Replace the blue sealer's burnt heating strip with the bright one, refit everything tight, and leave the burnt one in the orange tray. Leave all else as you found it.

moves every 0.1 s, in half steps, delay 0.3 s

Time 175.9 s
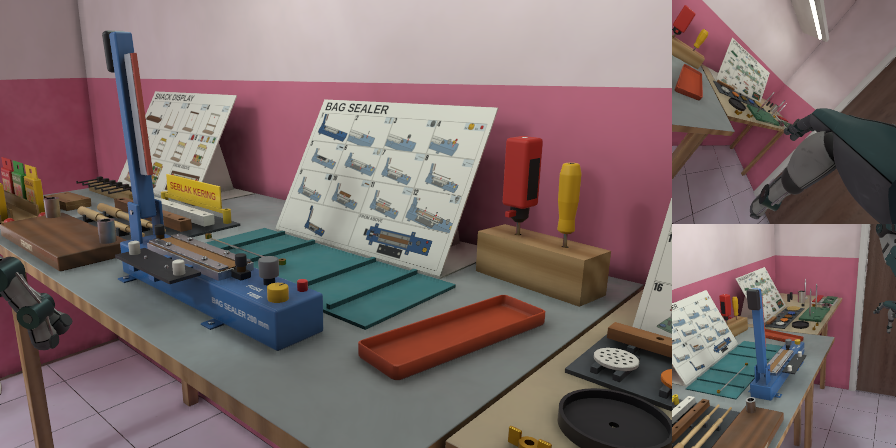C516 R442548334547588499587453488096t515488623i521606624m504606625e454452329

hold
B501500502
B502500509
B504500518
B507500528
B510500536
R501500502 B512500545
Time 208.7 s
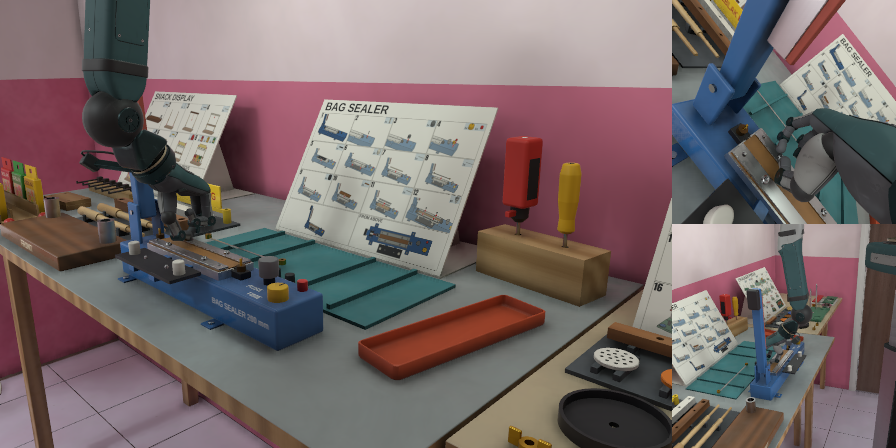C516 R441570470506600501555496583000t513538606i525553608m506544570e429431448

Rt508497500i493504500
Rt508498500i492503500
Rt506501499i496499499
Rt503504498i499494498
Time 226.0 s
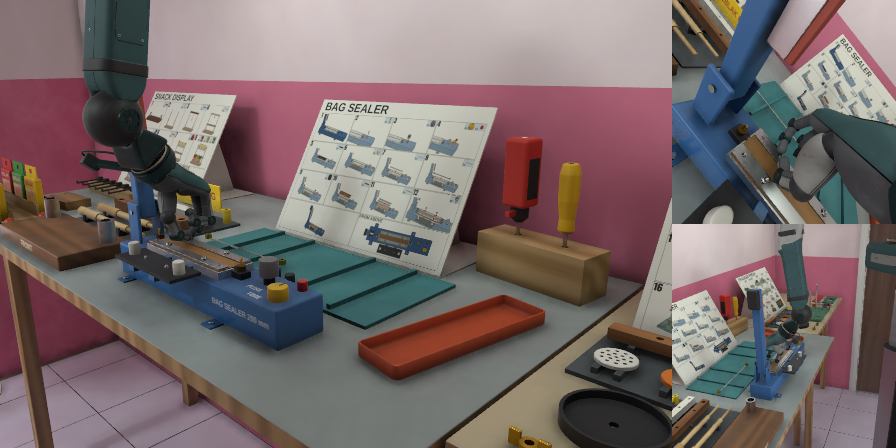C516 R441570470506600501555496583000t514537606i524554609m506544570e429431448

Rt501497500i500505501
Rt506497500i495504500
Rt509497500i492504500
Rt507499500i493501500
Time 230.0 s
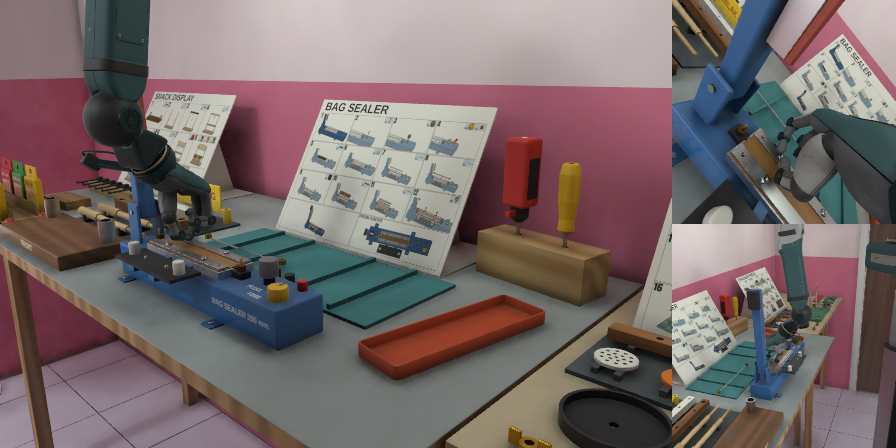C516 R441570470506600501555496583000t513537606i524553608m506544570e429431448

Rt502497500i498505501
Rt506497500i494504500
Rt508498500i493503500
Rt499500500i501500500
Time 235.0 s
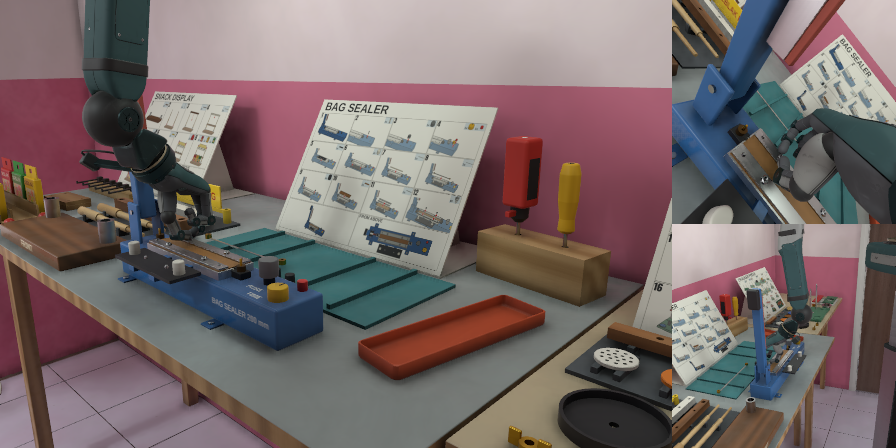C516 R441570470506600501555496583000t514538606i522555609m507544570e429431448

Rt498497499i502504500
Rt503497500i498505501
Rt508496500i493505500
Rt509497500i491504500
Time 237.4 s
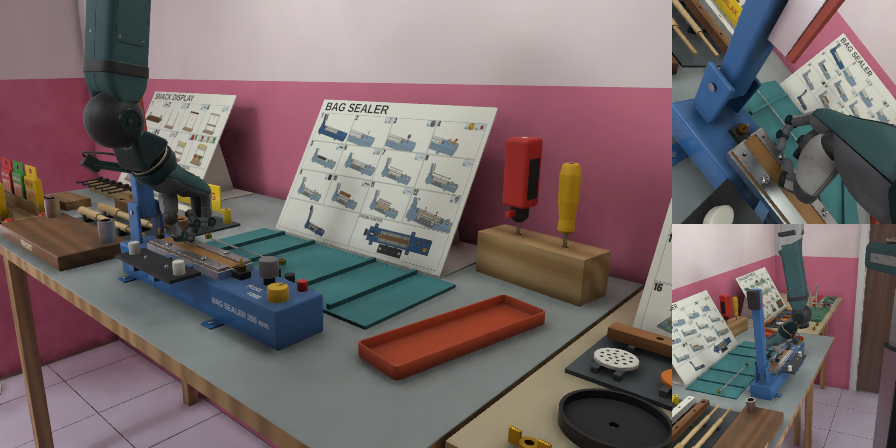C516 R441571470506600501555496583000t508537606i527555608m507544570e429431448

Rt505501499i496498499
Rt502506498i499493498
Rt501509497i501490497
Rt499508498
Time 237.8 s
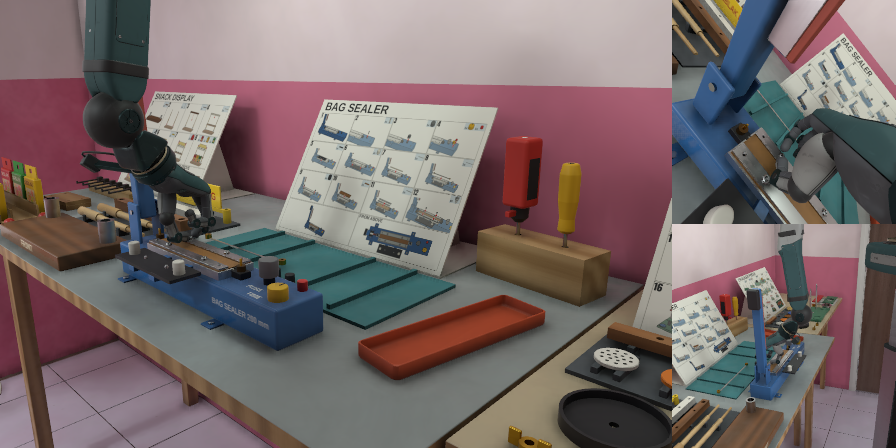C516 R441571470506600501555496583002t518534606i519559608m507544570e429431448

Ri501492497
Rt498507497
Rt498508496i502492496
hold
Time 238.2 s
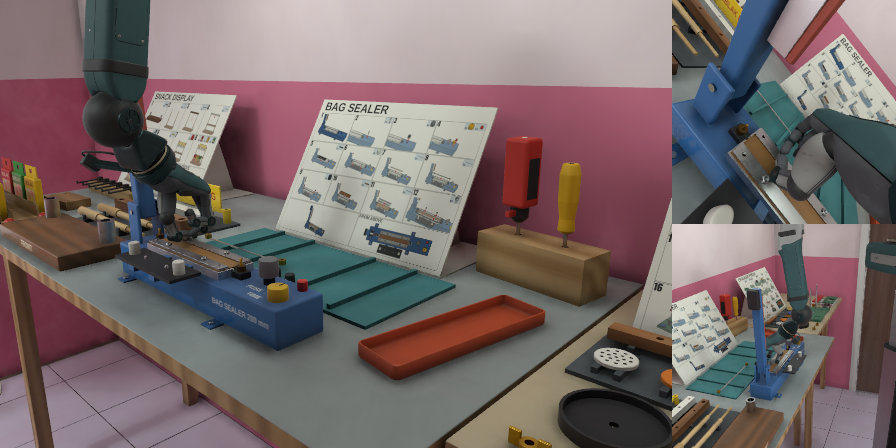C516 R441570470506600501555496583000t518537606i519556608m507544570e429431448

Rt498509497
Ri502491496
Rt499509497
hold
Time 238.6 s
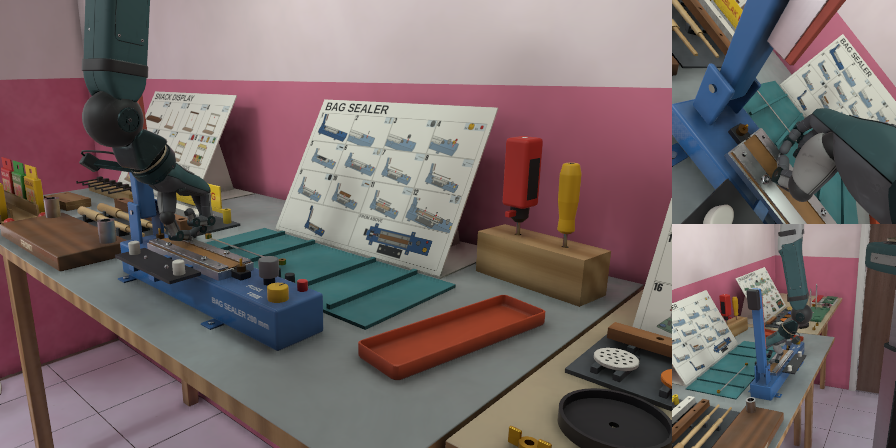C516 R441570470506600501555496583000t516537606i520556609m507544570e429431448

Rt497502499i502498499
Rt495500499i503501499
Rt495498500i503502500
Rt498497500i501504500
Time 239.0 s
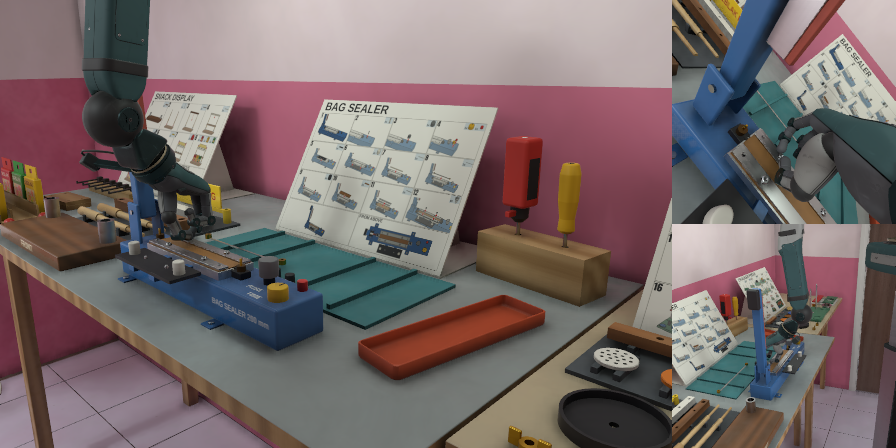C516 R441570470506600501555496583000t513538606i524554609m507544570e429431448

Rt504496500i497505500
Rt509497500i493504500
Rt509497500i492503500
Rt506500500i494499500
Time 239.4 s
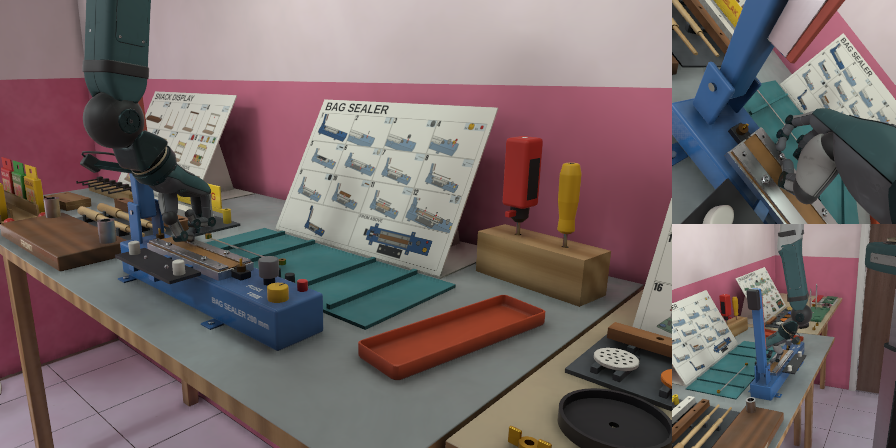C516 R441571470506600501555496583000t508537606i527556608m507544570e429431448

Rt503504499i498495499
Rt501508498i501491498
Rt499509497i502490496
Ri501492497
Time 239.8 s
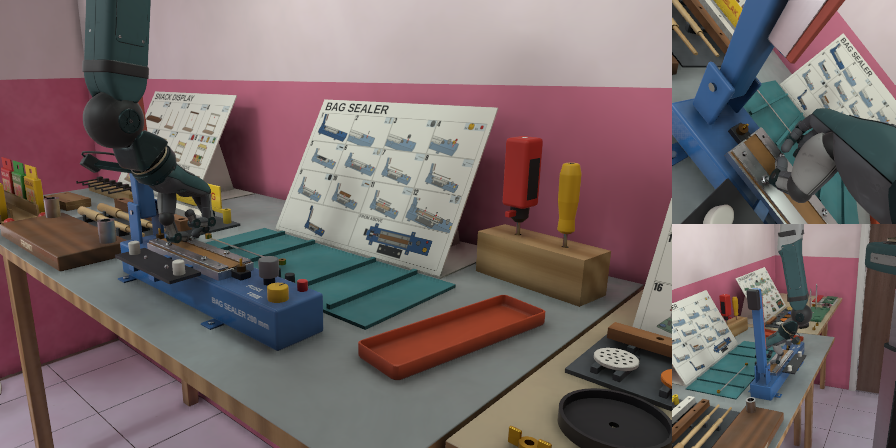C516 R441571470506600501555496583001t518535605i518558608m507544570e429431448

hold
Rt499508497i502492496
Rt498508497
hold
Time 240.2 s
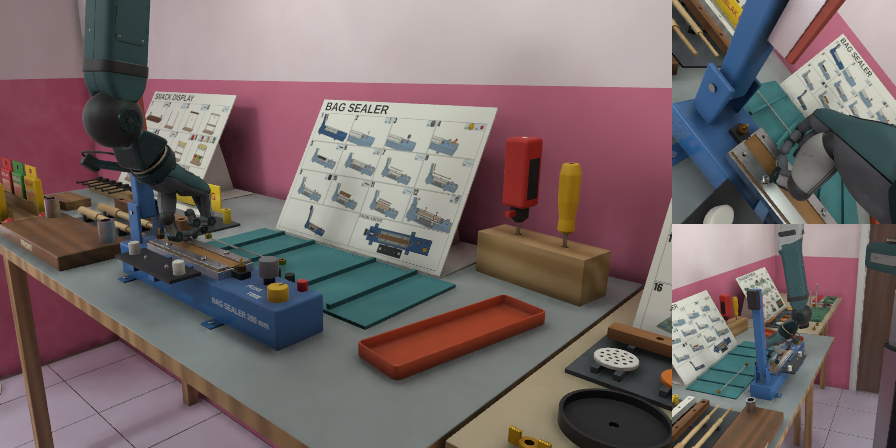C516 R441570470506600501555496583000t517537606i518556608m507544570e429431448

Rt498509496i501491496
Ri501491496
Rt499509497
Rt497503499i503497499
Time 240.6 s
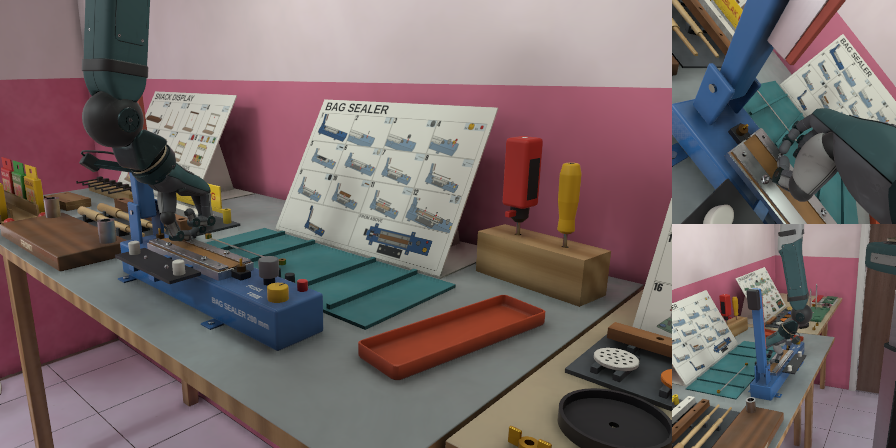C516 R441570470506600501555496583000t515537606i521556609m507544570e429431448

Rt496501499i504499499
Rt495499499i504502499
Rt496497500
Rt501496500i498505500
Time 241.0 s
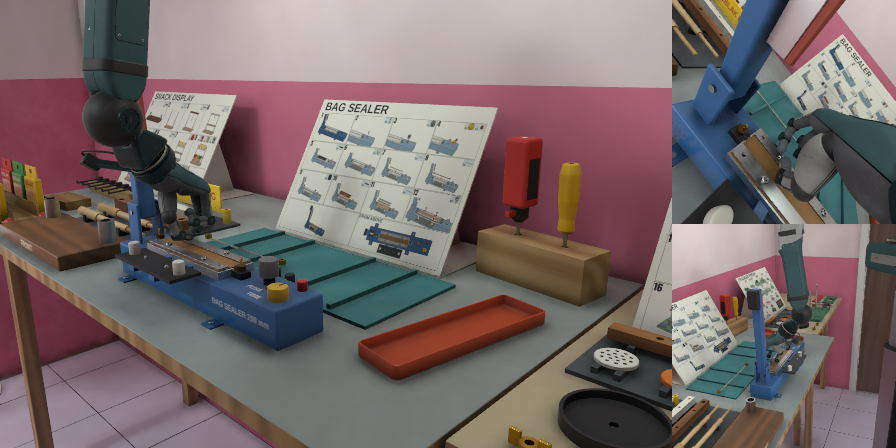C516 R441570470506600501555496583000t512538606i525554609m507544570e429431448

Rt507496500i494505500
Rt510497500i491504500
Rt508499500i493501500
Rt505502499i497496499
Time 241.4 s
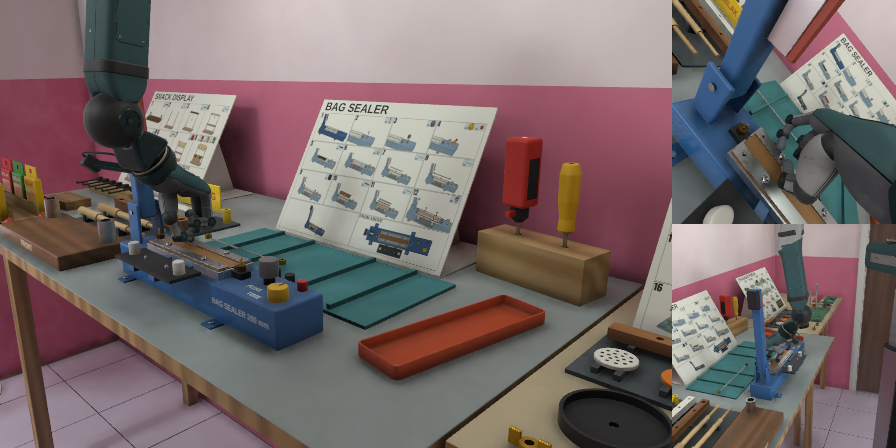C516 R441571470506600501555496583000t509536605i526557608m507544570e429431448

Rt502507498i500492498
Rt501509497i502490497
Rt499507498
Rt498507498i501492497
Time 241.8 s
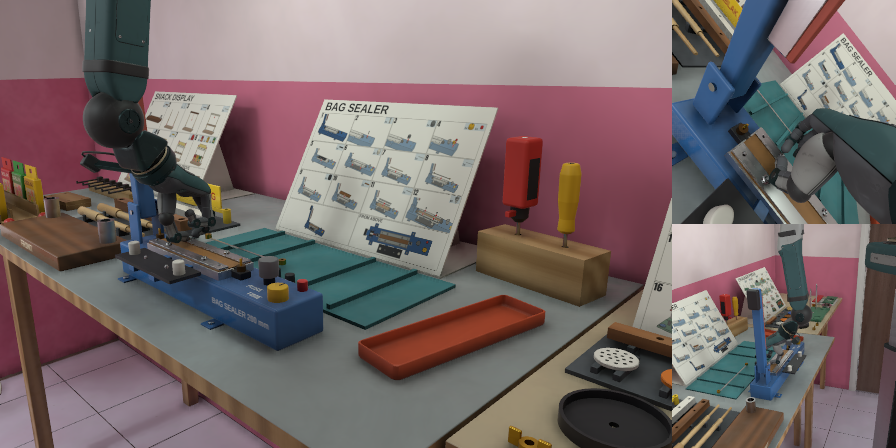C516 R441571470506600501555496583001t518535605i519558608m507544570e429431448

hold
Rt498508497i501492496
hold
Rt498509496i503492496
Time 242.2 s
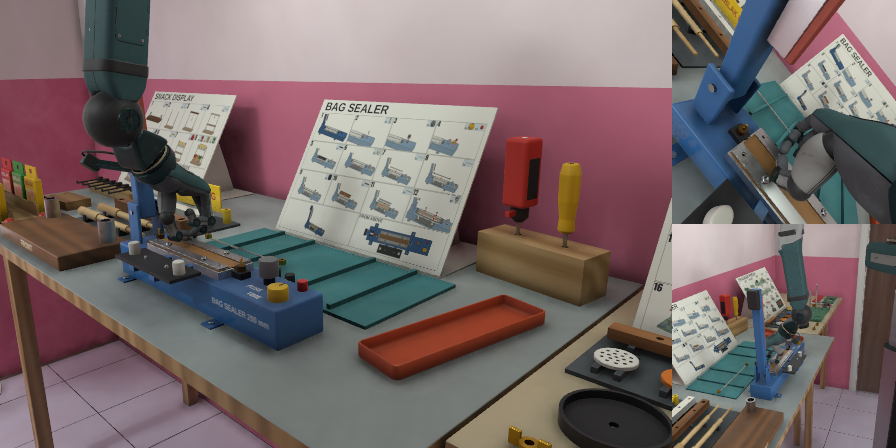C516 R441570470506600501555496583000t518537606i519556608m507544570e429431448

Ri502491496
Rt499509497
Rt500509497i499491496
Rt496502500i502499499
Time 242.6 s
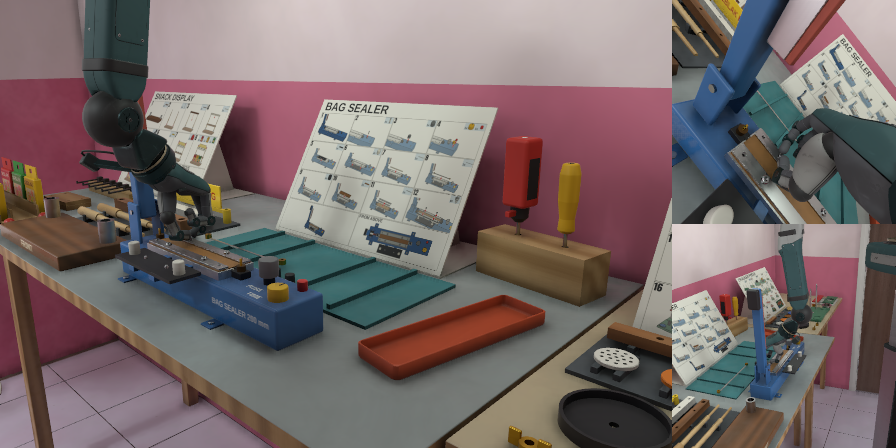C516 R441570470506600501555496583000t515537606i522555609m507544570e429431448

Rt494499500i503501499
Ri503503500
Rt499497500i500504500
Rt505496500i496505500
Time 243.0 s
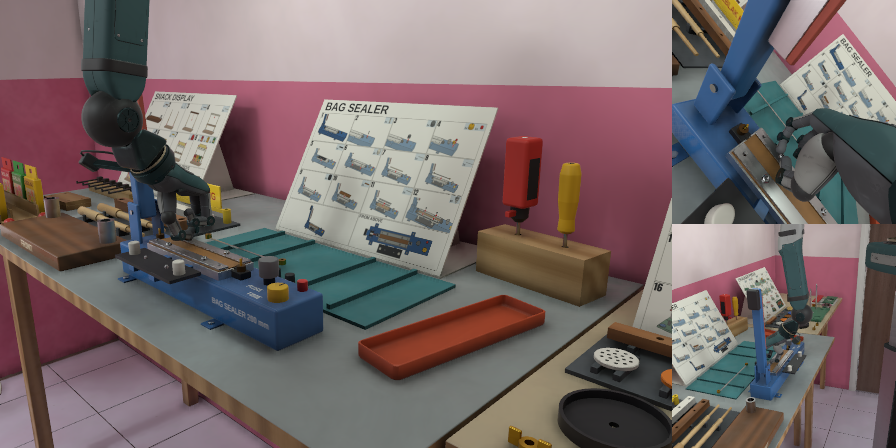C516 R441570470506600501555496583000t511539606i525553608m507544570e429431448

Rt509496500i492505500
Rt509497500i492503500
Rt506501499i495499499
Rt503505498i499493498
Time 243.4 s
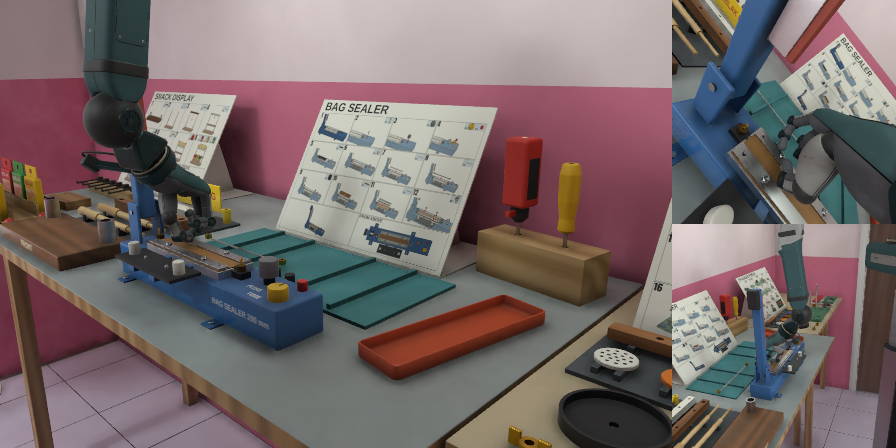C516 R441571470506600501555496583001t513535606i523559608m507544570e429431448

Rt501509497i501490497
Rt499508498i502491498
hold
Ri502492497
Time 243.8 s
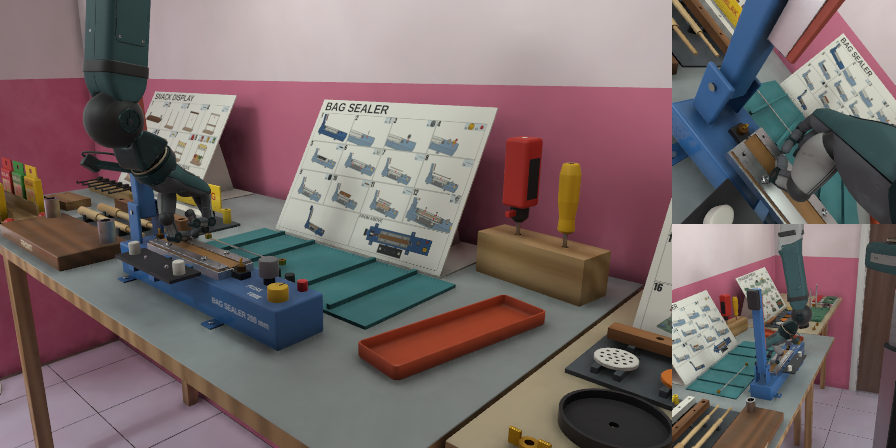C516 R441571470506600501555496583000t518536605i519556607m507544570e429431448

Rt499508496
Rt499508496
Rt498509497i501492496
hold
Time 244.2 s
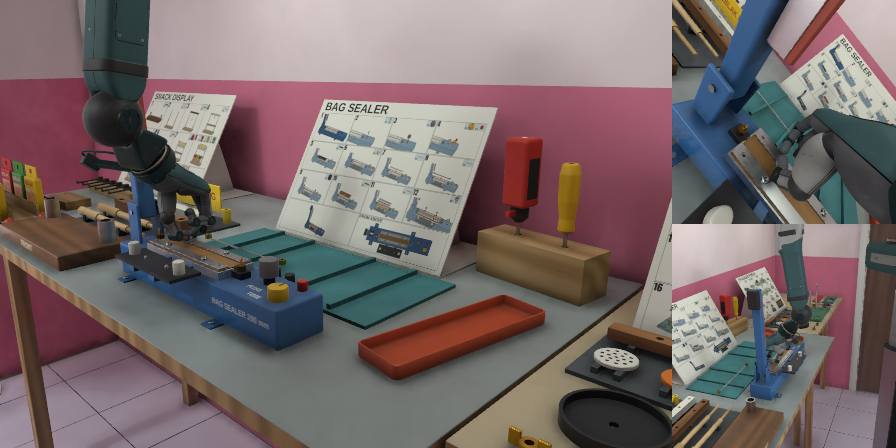C516 R441570470506600501555496583000t517537606i520555609m507544570e429431448

Rt499509497i501491496
Rt500509497
Rt497502499i502497499
Rt496500499i503500499
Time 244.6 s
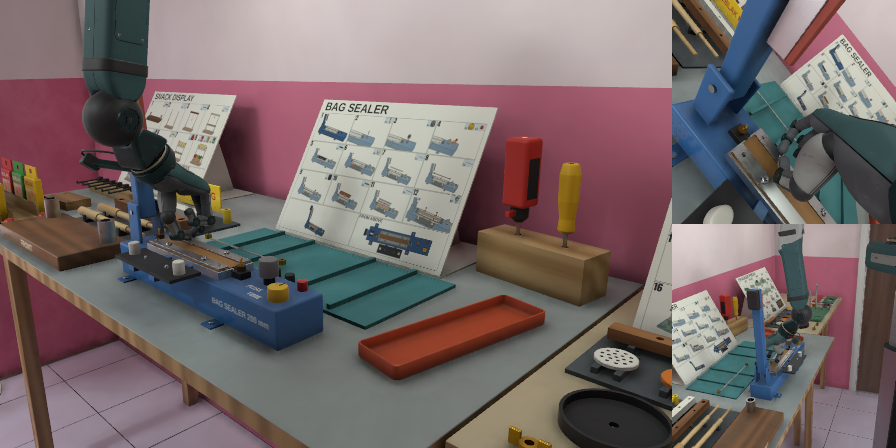C516 R441570470506600501555496583000t514538606i522555609m507544570e429431448

Rt495499499i503502499
Rt497497500i502504500
Rt503497500i498505500
Rt507496500i493505500
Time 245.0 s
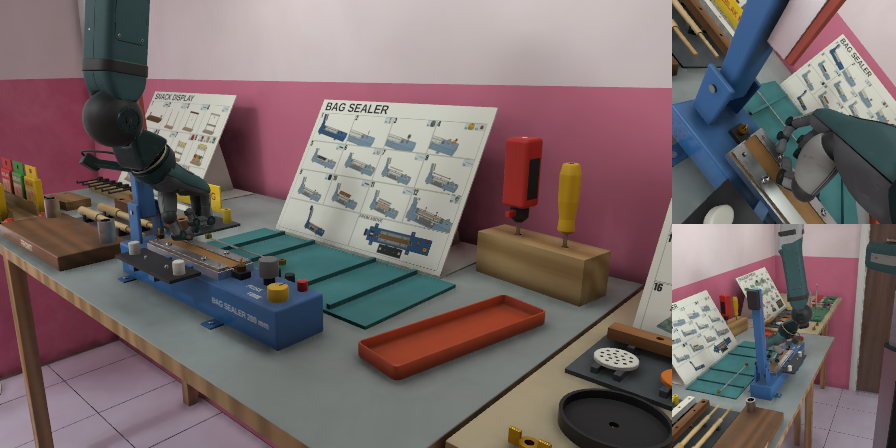C516 R441571470506600501555496583000t510538605i527554608m507544570e429431448

Rt510497500i491503500
Rt507499500i494500500
Rt504503499i498495499
Rt501508498i500491498
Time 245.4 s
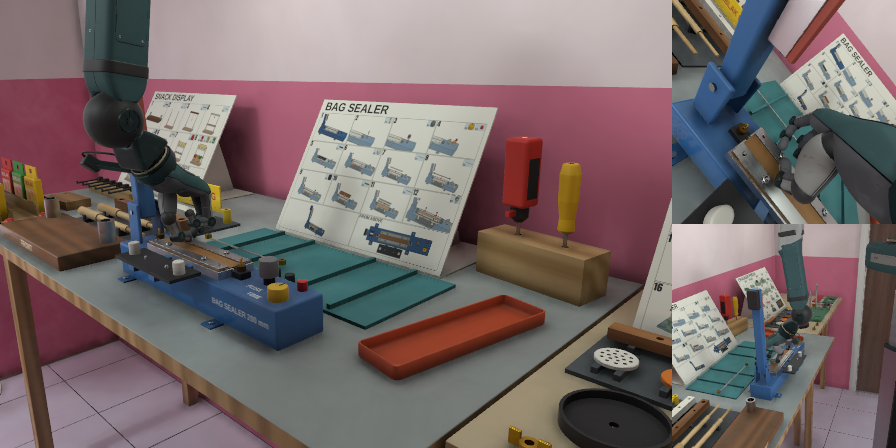C516 R441571470506600501555496583002t515534605i521560608m507544570e429431448

Rt500509497i501490497
Rt499507498
Rt499507497
Rt498508497i502492496
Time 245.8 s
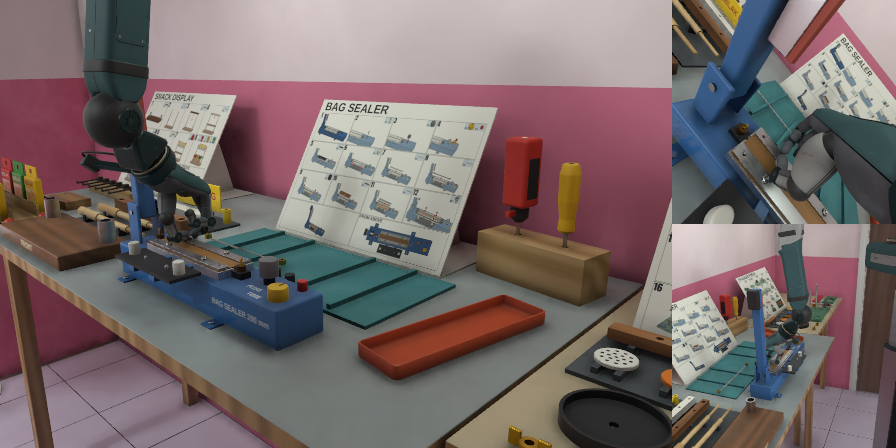C516 R441571470506600501555496583000t518536605i519556608m507544570e429431448

hold
Rt498508497i503492496
Rt498509497
Ri501491496
Rt499509497
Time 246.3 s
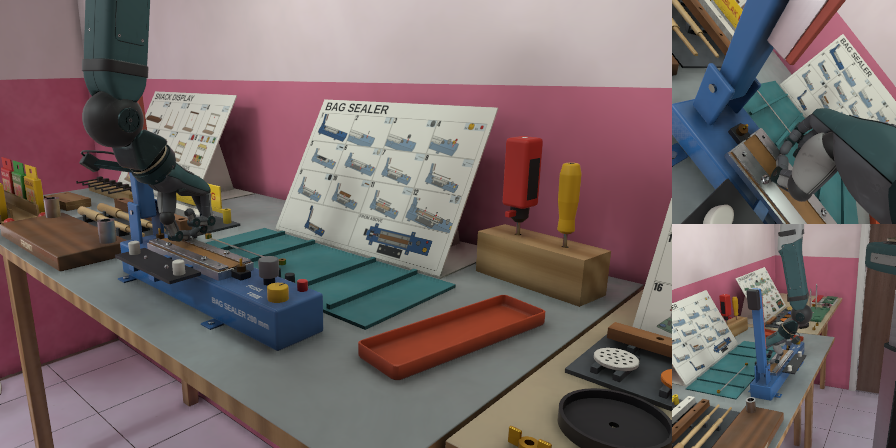C516 R441570470506600501555496583000t517537606i519556609m507544570e429431448

Rt501509497
Rt496501499i503499499
Rt494498500i504502500
Rt495497500i504503499
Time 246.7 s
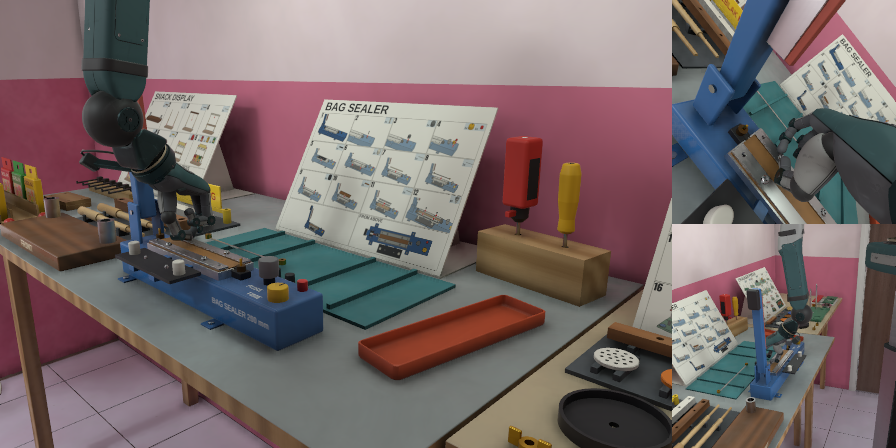C516 R441570470506600501555496583000t513538606i523554609m507544570e429431448

Rt500496500i500505500
Rt506496500i495505500
Rt510497500i492504500
Rt509498500i493502500
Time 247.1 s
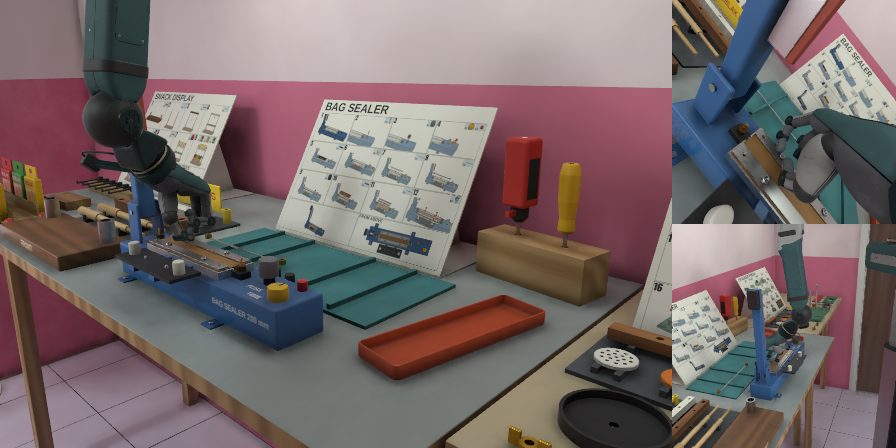C516 R441571470506600501555496583000t508537606i527555608m507544570e429431448

Rt505502499i496497499
Rt502506498i499493498
Rt501509497i501490497
Rt499508498i501491497
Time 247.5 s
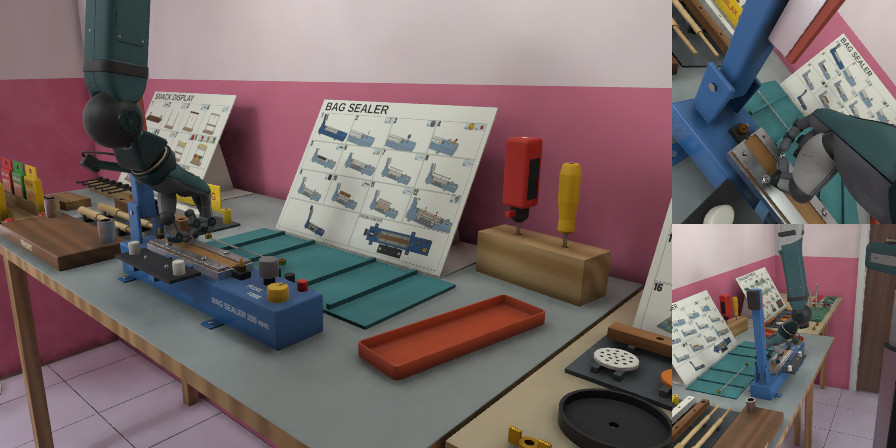C516 R441571470506600501555496583003t518534606i519560608m507544570e429431448

hold
hold
Rt498508496i502492496
hold
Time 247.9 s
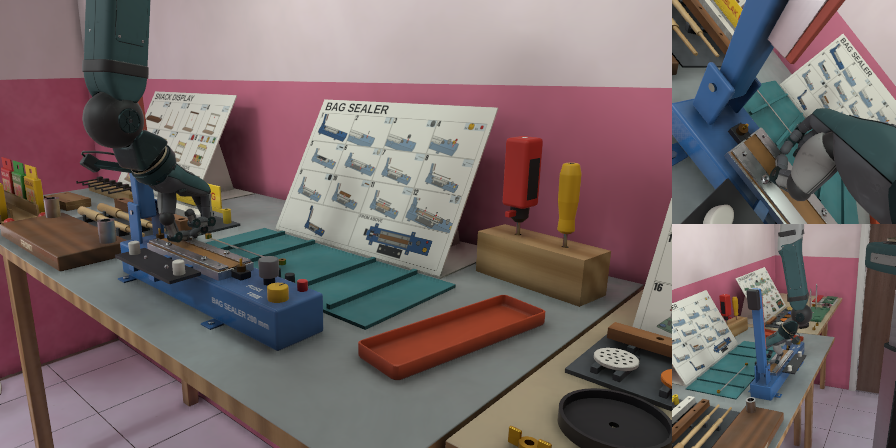C516 R441570470506600501555496583000t518537606i519556608m507544570e429431448

Rt498509496i503492496
hold
Rt499509497i502491496
Rt500509497i500492496
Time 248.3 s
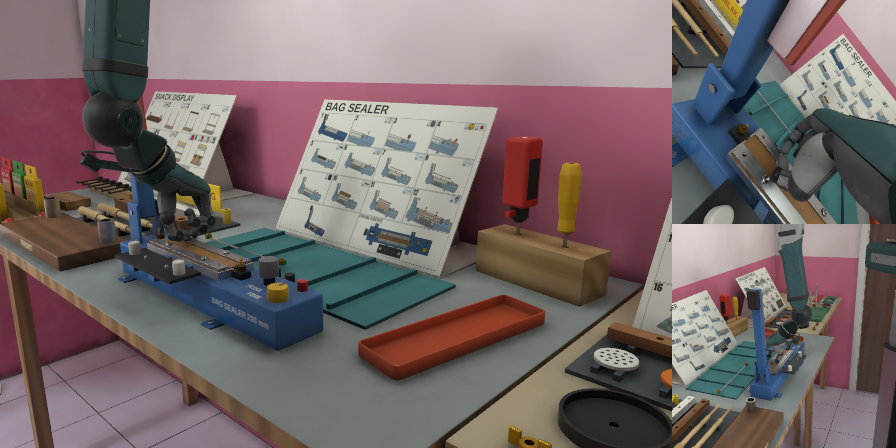C516 R441570470506600501555496583000t516537606i520556609m507544570e429431448

Rt497501500i502499500
Rt495499500i502503500
Rt494497500
Rt498497500i501504500
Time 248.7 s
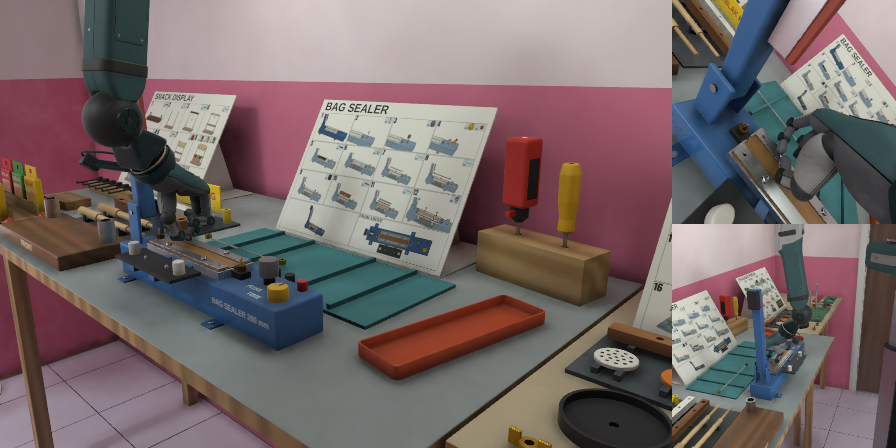C516 R441570470506600501555496583000t513539605i525552608m507544570e429431448

Rt504496500i497505500
Rt509496500i493505500
Rt509497500i492504500
Rt506500500i494500500
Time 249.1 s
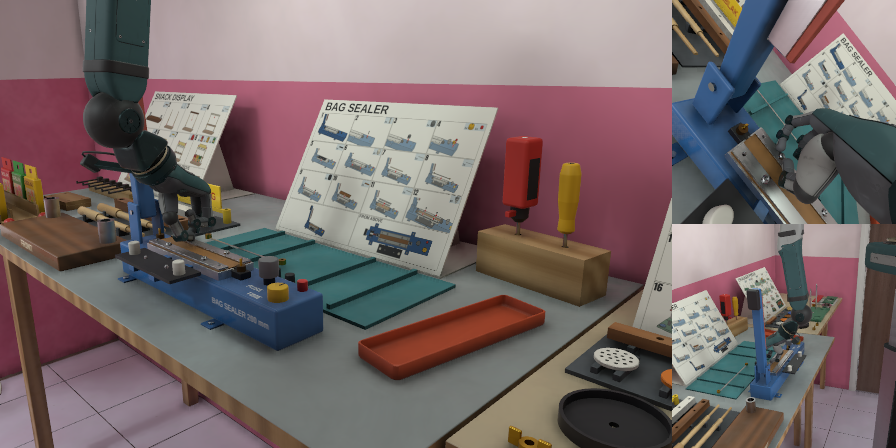C516 R441571470506600501555496583000t508537605i527556608m507544570e429431448

Rt503504499i498494499
Rt501508498i501490498
Rt499509498i502490497
Rt499507498
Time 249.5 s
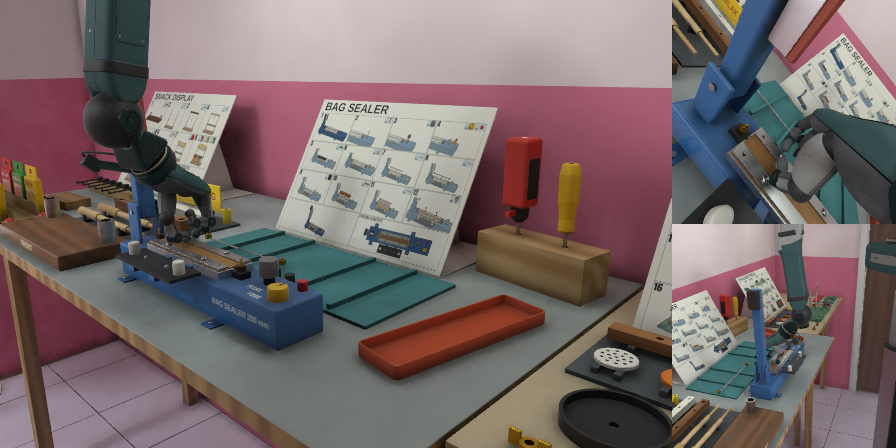C516 R441571470506600501555496583003t518534605i519560608m507544570e429431448

Rt499507497
Rt499507497
Rt499508497i502492496
Rt498508497
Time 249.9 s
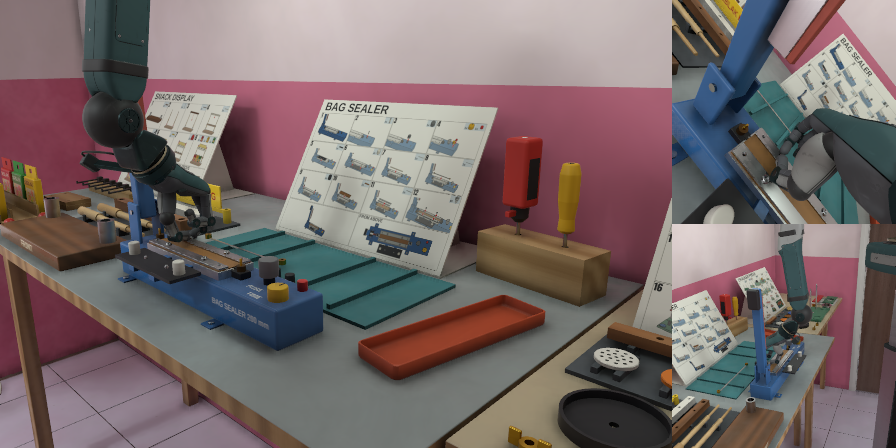C516 R441570470506600501555496583000t517537606i519555608m507544570e429431448

Rt498509497
Ri500492496
Rt500509497
Rt497502500i502498500
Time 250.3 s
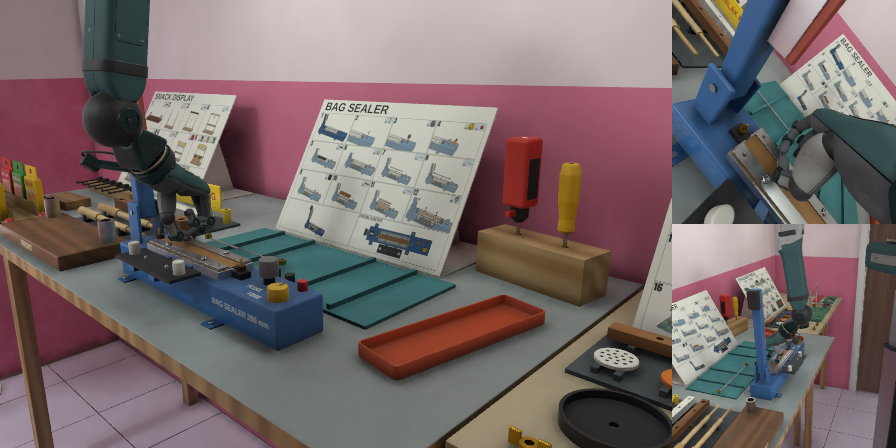C516 R441570470506600501555496583000t515538606i522554608m507544570e429431448

Rt496500500i503501500
Rt494498499i503503500
Rt497497499i503504500
Rt502496499i499505500
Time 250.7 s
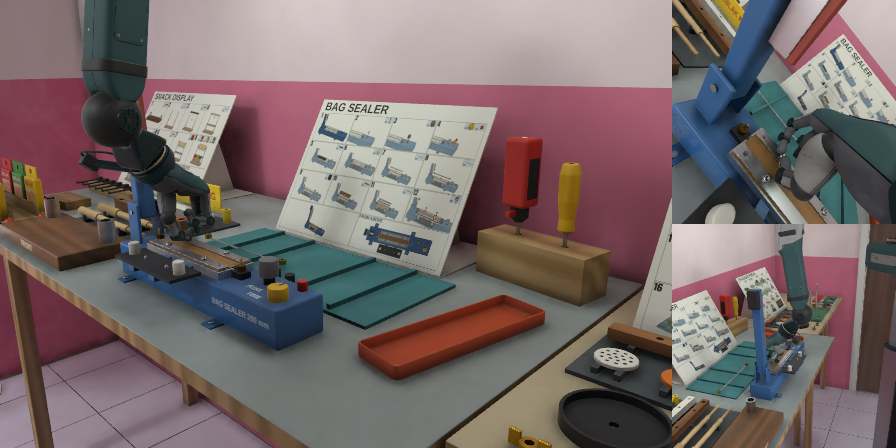C516 R441570470506600501555496583000t513539606i524553608m507544570e429431448

Rt507496500i494505500
Rt510497500i491504500
Rt508499500i493501500
Rt504502499i497496499
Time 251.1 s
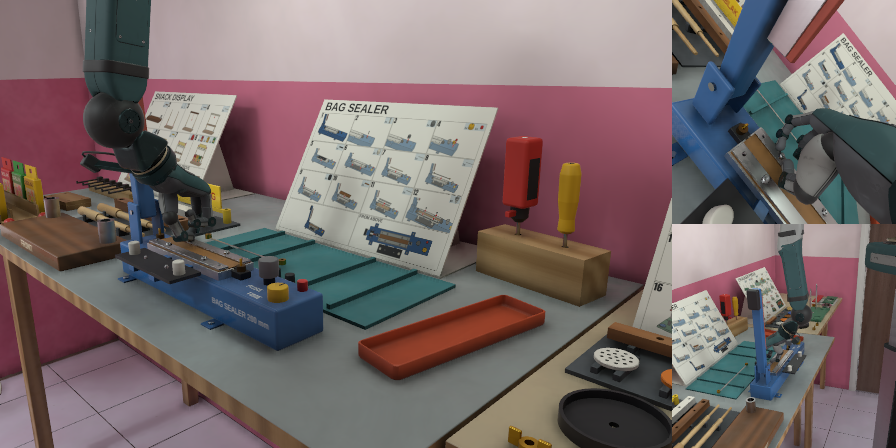C516 R441571470506600501555496583000t508537605i527557608m507544570e429431448

Rt501507498i500492498
Rt500509498i501490497
Rt499507498i501492497
Rt499507498
